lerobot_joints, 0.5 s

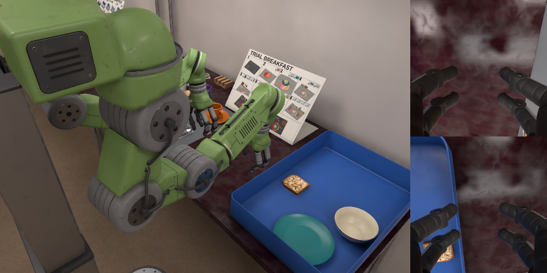R joints -9 -24 84 46 58 -132 -31, 476 -96 148, 0 17 -98, 0 98 17, 49, tips 18 -33 147, 18 33 147, -18 33 146, -18 -33 146. L joints -2 -15 62 69 127 152 32, 477 142 149, 0 -17 -99, 0 99 -17, 49, tips 19 33 147, 18 -33 147, -18 -33 146, -18 33 147. Torso joints 767. Base. Camera -118 -602 823, 50 62 -60, 77 -63 0
{"right_j1.pos": -8.5, "right_j2.pos": -24.2, "right_j3.pos": 84.3, "right_j4.pos": 46.2, "right_j5.pos": 58.3, "right_j6.pos": -131.7, "right_j7.pos": -30.5, "right_grip.pos": 39, "right_thumb_x.pos": 18.4, "right_thumb_y.pos": -32.6, "right_thumb_z.pos": 147.0, "right_index_x.pos": 18.4, "right_index_y.pos": 32.9, "right_index_z.pos": 146.6, "right_middle_x.pos": -18.4, "right_middle_y.pos": 33.0, "right_middle_z.pos": 146.3, "right_ring_x.pos": -18.4, "right_ring_y.pos": -33.0, "right_ring_z.pos": 146.4, "left_j1.pos": -1.7, "left_j2.pos": -15.0, "left_j3.pos": 61.6, "left_j4.pos": 68.8, "left_j5.pos": 127.1, "left_j6.pos": 152.3, "left_j7.pos": 32.4, "left_grip.pos": 39, "left_thumb_x.pos": 18.6, "left_thumb_y.pos": 32.6, "left_thumb_z.pos": 146.5, "left_index_x.pos": 18.4, "left_index_y.pos": -32.5, "left_index_z.pos": 146.5, "left_middle_x.pos": -18.4, "left_middle_y.pos": -32.6, "left_middle_z.pos": 146.5, "left_ring_x.pos": -18.4, "left_ring_y.pos": 33.3, "left_ring_z.pos": 146.6, "t1.pos": 766.8, "forward.pos": 0.0, "left.pos": 0.0, "turn_left.pos": 0.0}

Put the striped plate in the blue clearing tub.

{"right_j1.pos": -8.5, "right_j2.pos": -24.2, "right_j3.pos": 84.4, "right_j4.pos": 46.2, "right_j5.pos": 58.3, "right_j6.pos": -131.7, "right_j7.pos": -30.5, "right_grip.pos": 39, "right_thumb_x.pos": 18.4, "right_thumb_y.pos": -32.5, "right_thumb_z.pos": 147.0, "right_index_x.pos": 18.4, "right_index_y.pos": 32.4, "right_index_z.pos": 146.8, "right_middle_x.pos": -18.4, "right_middle_y.pos": 32.9, "right_middle_z.pos": 146.2, "right_ring_x.pos": -18.4, "right_ring_y.pos": -33.2, "right_ring_z.pos": 146.2, "left_j1.pos": -1.7, "left_j2.pos": -15.0, "left_j3.pos": 61.6, "left_j4.pos": 68.8, "left_j5.pos": 127.1, "left_j6.pos": 152.3, "left_j7.pos": 32.3, "left_grip.pos": 39, "left_thumb_x.pos": 18.6, "left_thumb_y.pos": 32.9, "left_thumb_z.pos": 146.7, "left_index_x.pos": 18.4, "left_index_y.pos": -32.3, "left_index_z.pos": 146.4, "left_middle_x.pos": -18.4, "left_middle_y.pos": -32.7, "left_middle_z.pos": 146.4, "left_ring_x.pos": -18.4, "left_ring_y.pos": 33.8, "left_ring_z.pos": 146.4, "t1.pos": 766.8, "forward.pos": 4.5, "left.pos": 148.0, "turn_left.pos": 0.0}
